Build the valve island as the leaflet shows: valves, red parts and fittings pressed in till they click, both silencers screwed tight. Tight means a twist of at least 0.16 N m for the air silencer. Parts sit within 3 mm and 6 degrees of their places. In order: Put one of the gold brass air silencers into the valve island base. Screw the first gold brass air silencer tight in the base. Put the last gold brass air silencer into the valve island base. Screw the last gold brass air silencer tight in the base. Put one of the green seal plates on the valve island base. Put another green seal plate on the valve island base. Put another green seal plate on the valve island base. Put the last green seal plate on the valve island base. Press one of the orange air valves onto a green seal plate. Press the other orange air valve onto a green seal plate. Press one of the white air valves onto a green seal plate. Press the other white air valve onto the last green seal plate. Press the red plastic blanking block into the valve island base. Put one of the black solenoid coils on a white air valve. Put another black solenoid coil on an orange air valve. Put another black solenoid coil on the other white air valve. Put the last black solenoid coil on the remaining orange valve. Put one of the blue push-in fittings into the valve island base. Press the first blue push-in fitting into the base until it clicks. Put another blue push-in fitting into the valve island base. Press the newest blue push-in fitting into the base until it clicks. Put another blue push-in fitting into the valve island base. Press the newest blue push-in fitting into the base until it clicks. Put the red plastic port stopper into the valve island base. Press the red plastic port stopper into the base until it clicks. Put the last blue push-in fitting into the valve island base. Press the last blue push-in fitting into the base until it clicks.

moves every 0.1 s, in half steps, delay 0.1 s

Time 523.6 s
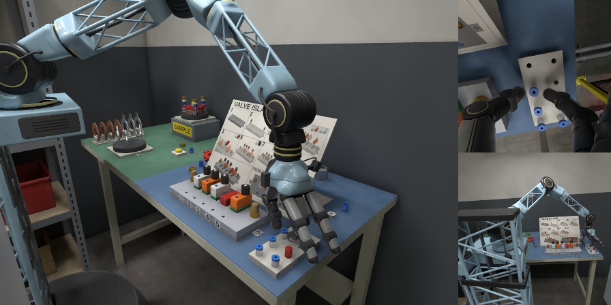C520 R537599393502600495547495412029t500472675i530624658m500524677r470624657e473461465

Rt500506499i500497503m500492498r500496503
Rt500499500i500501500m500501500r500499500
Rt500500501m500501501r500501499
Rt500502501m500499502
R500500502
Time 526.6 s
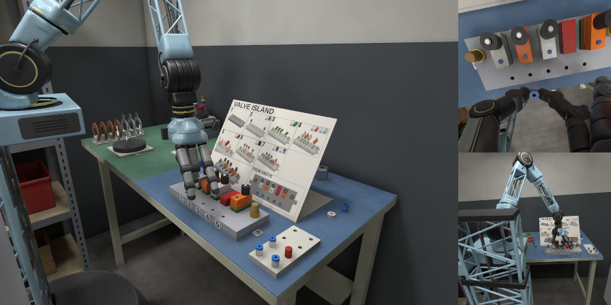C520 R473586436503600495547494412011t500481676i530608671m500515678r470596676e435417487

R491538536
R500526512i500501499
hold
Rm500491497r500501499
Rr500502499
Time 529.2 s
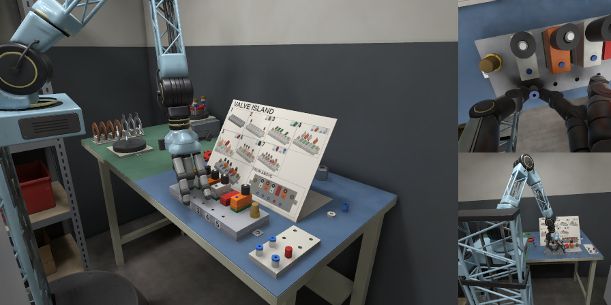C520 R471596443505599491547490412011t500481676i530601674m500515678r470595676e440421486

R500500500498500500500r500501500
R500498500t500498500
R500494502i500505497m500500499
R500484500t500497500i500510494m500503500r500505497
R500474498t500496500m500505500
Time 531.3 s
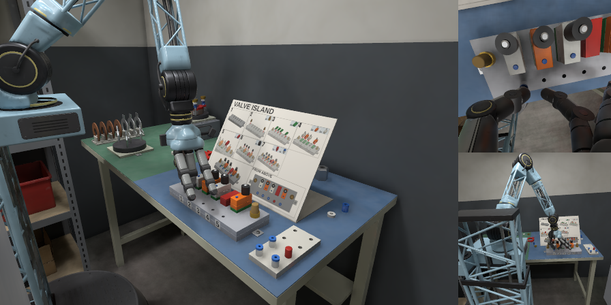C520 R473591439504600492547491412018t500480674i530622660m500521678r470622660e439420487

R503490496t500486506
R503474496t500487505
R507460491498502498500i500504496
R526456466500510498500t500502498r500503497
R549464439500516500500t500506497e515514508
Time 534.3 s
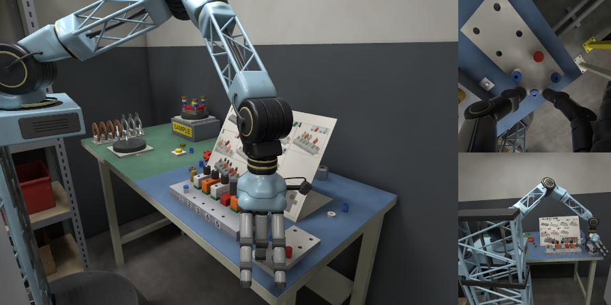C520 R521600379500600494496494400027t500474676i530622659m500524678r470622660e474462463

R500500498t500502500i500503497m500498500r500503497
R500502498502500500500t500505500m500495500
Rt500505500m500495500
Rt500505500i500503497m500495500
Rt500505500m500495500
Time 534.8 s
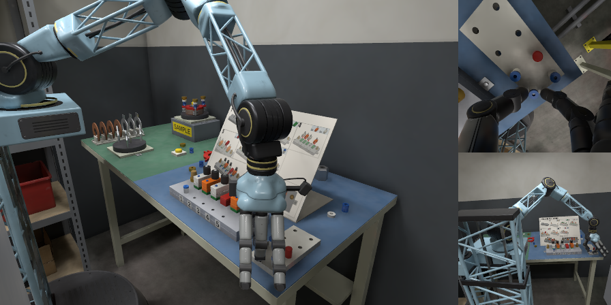C520 R521600378500600495496495400018t500478676i530621660m500519678r470621661e474462462

Rt500505500m500495500
Rt500505500m500494500
Rt500503498i500503497m500493497r500503497
R498498500t500507497i500499500m500487494r500499500
R498494500t500511495i500496503m500482491r500496503
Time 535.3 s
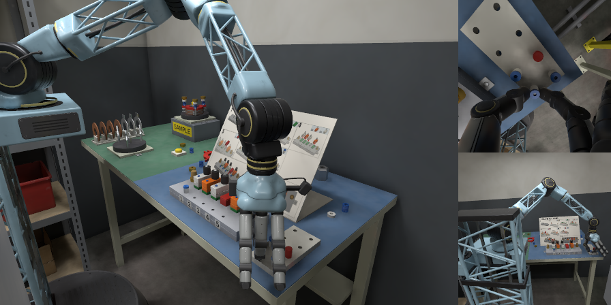C520 R521600379500600495496495400011t500481676i530619662m500515678r470619662e474462462

R500480500i500494505m500484493r500494505e495492511
R499464504t500512495i500495503m500484493r500495503
R486448520500498500500i500497502r500497502
R469440538500494500500i500497502r500497502
R448450567500490500500i500493504r500493504
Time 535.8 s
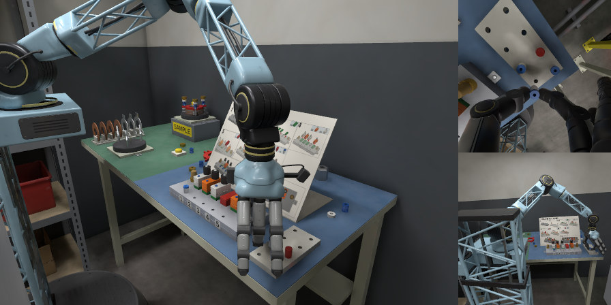C520 R518590382500600495498495400010t500482675i530610669m500515678r470610669e469453466

R433468589500488500500t500511496i500494503m500483493r500494503e452432567
R426484600500488502500
R425490603500488502500i500495503r500495503
R425494603500486502500i500493503r500493503
R422496601500486502500e442446554
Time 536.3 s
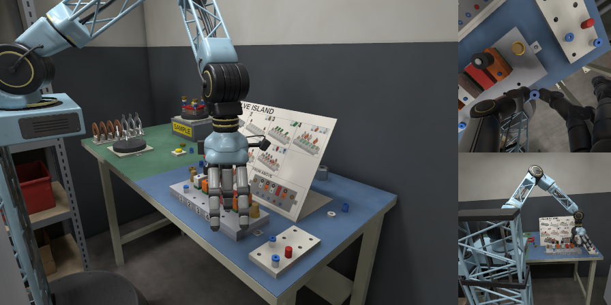C520 R499585407502600495509495401010t500482675i530601674m500515678r470600674e455436482

R422498601500486502500e442452552
R424502601500486502500i500497501r500497501e444456548
R431510592500488502500e452464536
R442518578500490502500e465476527
R460530552500494502500e489494511
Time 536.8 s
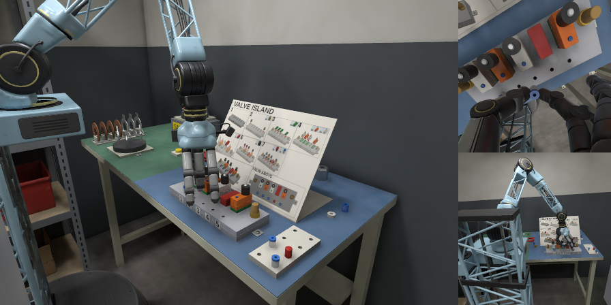C520 R481587431502600494520494402010t500482675i530595676m500515678r470595676e442425492

R481534527e510508499
R493526507502498502500e515512494
hold
hold
hold
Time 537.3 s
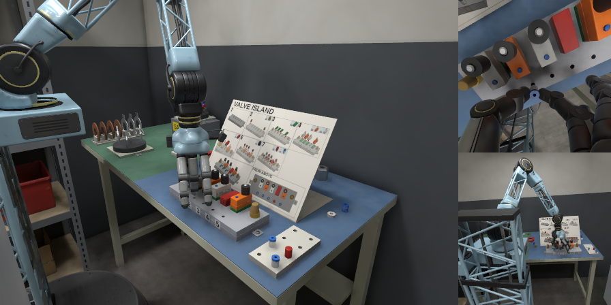C520 R478592434501600495522495403010t500482675i530595676m500515678r470595676e444426492

hold
R500502502500500498500
R498506502499500496500
R498510500
R500512498
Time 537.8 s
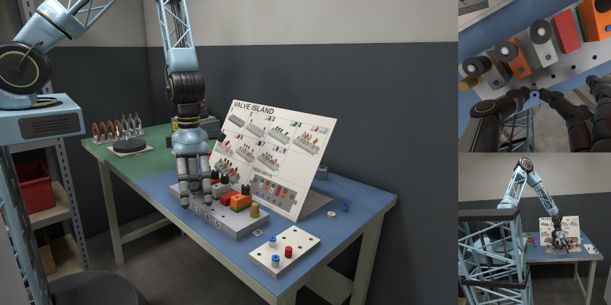C520 R478593435503600495522494403010t500482675i530595676m500515678r470595676e444426491

R500512502
R500510502
R500510500
R500512498
hold
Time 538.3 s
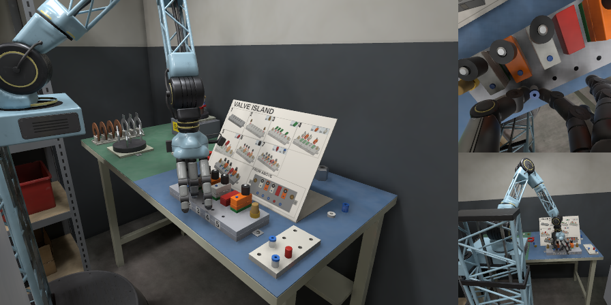C520 R478596435503600495522494403010t500482675i530595676m500515678r470595676e446428489

hold
hold
R500502500t500507498m500490497
Rt500501500m500498500
R500502500t500499500m500501500
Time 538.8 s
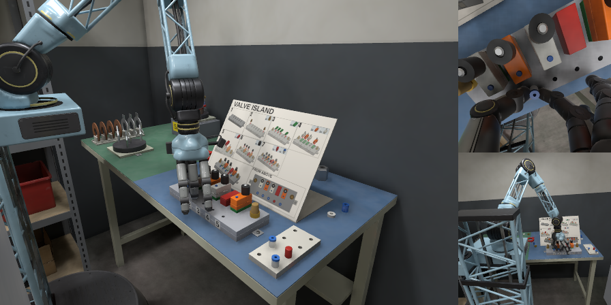C520 R478596435503600495522494403011t500481676i530595676m500515678r470595676e446428489

hold
R500500500t500499500m500500499
R500494500t500498500m500500499
R500484500t500496500m500502500
R500474500
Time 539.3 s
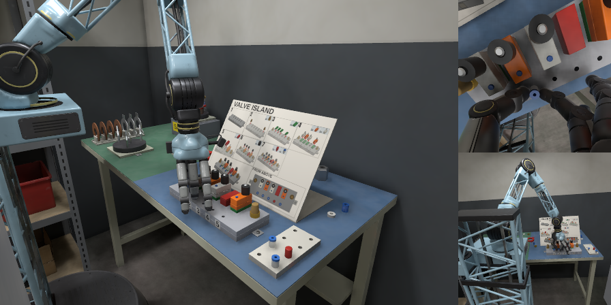C520 R478596435503600495522494403015t500479676i530595676m500517678r470595676e446428489

R501470494m500502500
R502474486t500499500i500512494m500502500r500512494
R505486477i500520489m500502500r500520489
R506496471i500517490
R505504477i500515490r500515490
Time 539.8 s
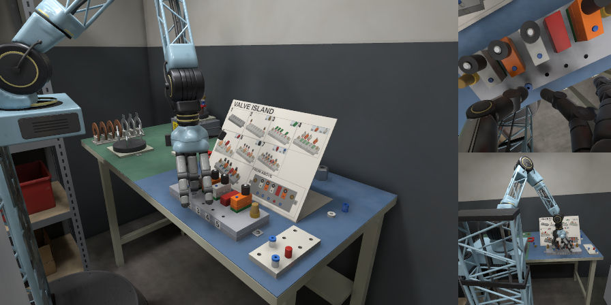C520 R479590430503600495522494403020t500477676i530611667m500520678r470612667e443425488

R502508488i500512491r500512491
R500516498i500509493r500509493
R500522500
R500524498i500502498
R502524498t500497502
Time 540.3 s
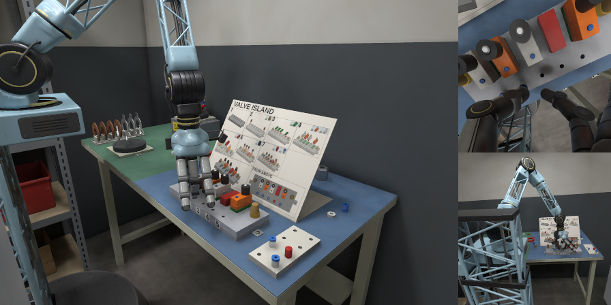C520 R479591429503600496522496403019t500479674i530623658m500521678r470624658e445426486

Rt500497503
Rt500496504
hold
Rt500495505
R501520496t500491505m500503500
R501508496t500490505
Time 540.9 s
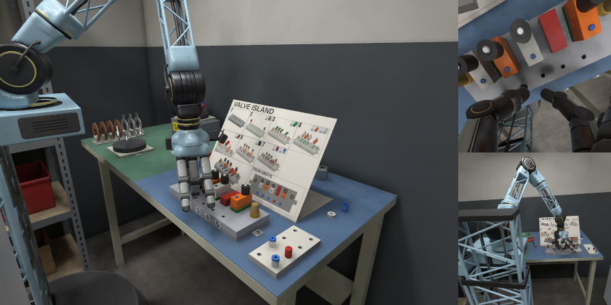C520 R479591430502600497522497403018t500479674i530624657m500521678r470624658e445426486

R501492496t500489504m500503500r500500499
R501474496t500490503
R509460493496502499500i500501499r500502498e479486523
R535460471498506500500t500502498r500503497e498502518
R563470445500510500500t500504498r500503497e525524505
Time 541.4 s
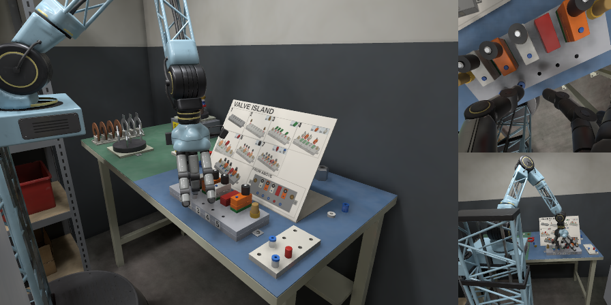C520 R481585428503600495521495402032t500468678i530624657m500524678r470621660e442424489

R585484426500512500500t500505498r500505496e547544488
R592496419500514502500
R596502415498514502500r500505496
R598508415500514500500r500503497
R596510415500514498500r500501499
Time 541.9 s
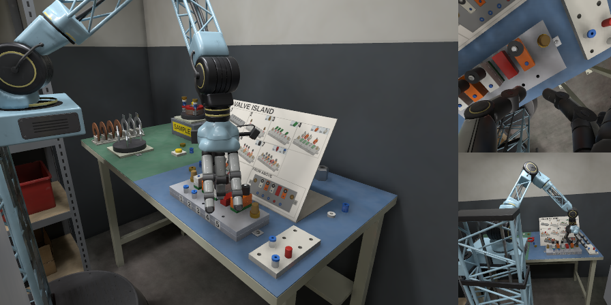C520 R503583408500600495510495401028t500473676i530625656m500524678r470624658e457438483

R594512417500516498500e559572454
R591514424500514498500e555574455
R580518431500512498500
R556524448500508498500
R534530469500506498500
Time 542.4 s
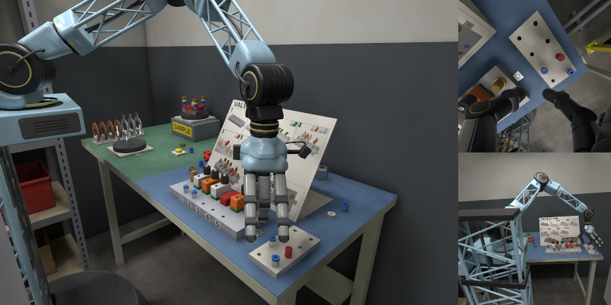C520 R526586389499600495497495400027t500474676i530625656m500524678r470625657e471456470

R517520490
R504506498
hold
hold
R500522502
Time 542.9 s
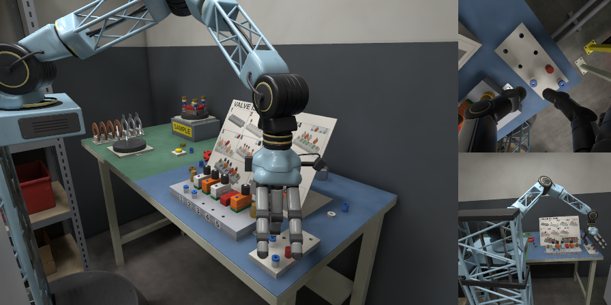C520 R529590386500600495496495400027t500474676i530625656m500524678r470625657e472459469

R500542500
R500552500
R500544500
R498526500498500498500
hold
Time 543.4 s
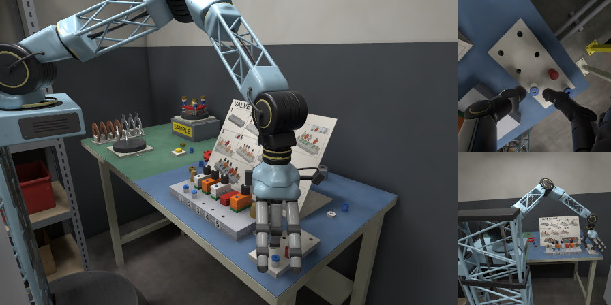C520 R529600386500600495496495400027t500474676i530625656m500524678r470625657e475464467

hold
hold
R502502500t500502500m500499500
Rt500506500m500495500
R500502500
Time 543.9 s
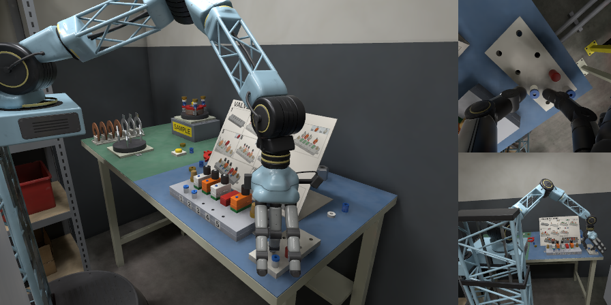C520 R529600386500600494496494400026t500475676i530625656m500524678r470625657e474464467

Rt500506500m500495500
Rt500506500m500495500
Rt500506500m500495500
Rt500501500m500499500
R500500498500498502500t500504498i500498502m500493497r500498502
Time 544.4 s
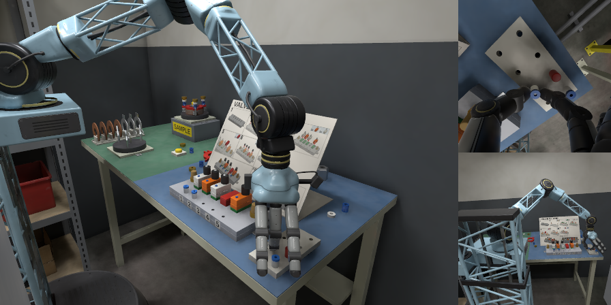C520 R529600386500600494496495400013t500482677i530625656m500518679r470625657e475464467

Rt500508496i500494505m500486494r500494505
R500496500500500500500t500511495i500493506m500482492r500493506
R498480502i500492506r500492506
R492462503t500507498i500492506m500488496r500492506e490478513
R470454516500498500500t500504499i500492506m500493498r500492506e479458525
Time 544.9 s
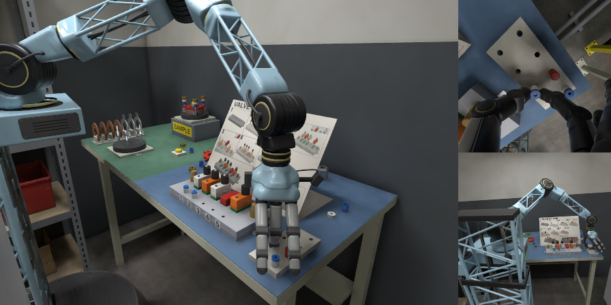C520 R528596386500600495496495400010t500483675i530615664m500516677r470615665e473462468

R440454534500496500500i500492505r500492505e468440532
R416460551500494500500i500492505r500492505e455424544
R404470565500492500500t500506498i500492505m500491497r500493505e450424549
R401480577500488502500t500507497i500492505m500489496r500492505
R404486585500484502500t500508497i500492504m500487495r500495503
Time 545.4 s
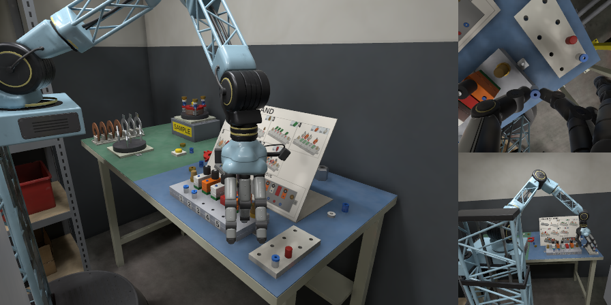C520 R508588400501600495503495400011t500482676i530603672m500517678r470604673e462443478

R409490591500482502500t500509496i500493504m500485494r500500499
R415494594500480502500t500510496i500494503m500484493r500500499e442444548
R426502594501480504500t500511496m500483493r500498501e449456545
R441512586501482504500t500509497m500486495r500494503e460468535
R463524557500488502500t500508497m500488495e484490516
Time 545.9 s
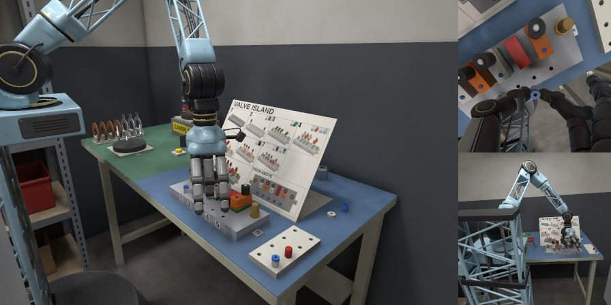C520 R488587423502600494519494402010t500483675i530595676m500516677r470599674e448429488

R484534528t500506498i500499500m500489496
R497526508500498502500t500505498m500491497r500497501
Rt500504499m500493498r500499500
Ri500502499r500501499
Ri500503499
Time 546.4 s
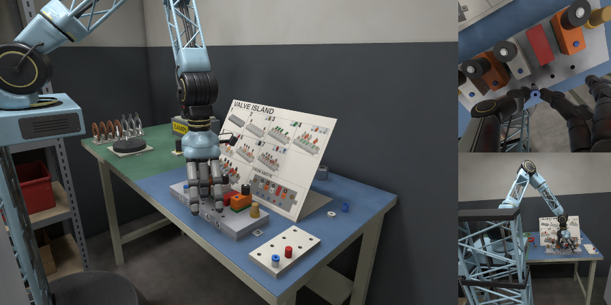C520 R485592426501600494522494403011t500482676i530594676m500517678r470595676e449430489

Rt500505498r500502499
R498502502499500494500
R494506503497500492500
R494508503497500494500m500491497
R498510502i500499500m500492497
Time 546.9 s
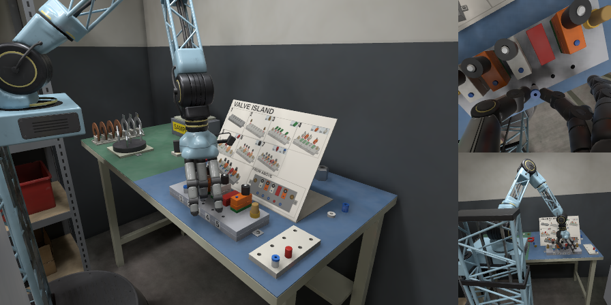C520 R485593427505600493522492403011t500482676i530597675m500517678r470597675e448429487

R502512500
R500512498i500501500
R500512500
R500510502
R500506500
